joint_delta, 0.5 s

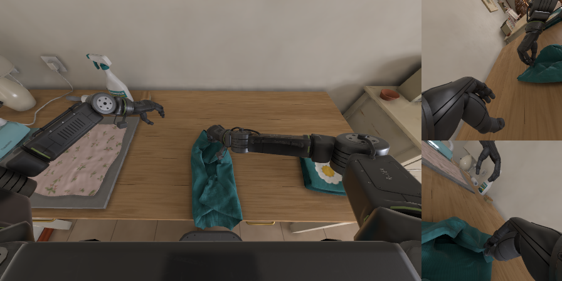R joints 63 34 -97 101 12 -35 66, 527 0 847, 24 19 -95, 73 61 31, 0, tips 12 34 105, 18 41 105, 3 41 107, -11 38 102, -23 40 92. L joints 46 56 -50 92 94 -47 -35, 569 226 937, 15 -20 -97, -60 76 -25, 40, tips 12 -13 104, 18 -66 106, 3 -66 106, -10 -66 102, -23 -67 91. Torso joints 743. Base. Head 0 54. Camera 127 1 1403, 58 0 -81, 0 -100 0

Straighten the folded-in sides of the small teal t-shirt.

R690437365463784553371500t506537477i496479488m501487492r500501500l500500500 L500500500500500500500500t500500500i500500500m500500500r500500500l500500500
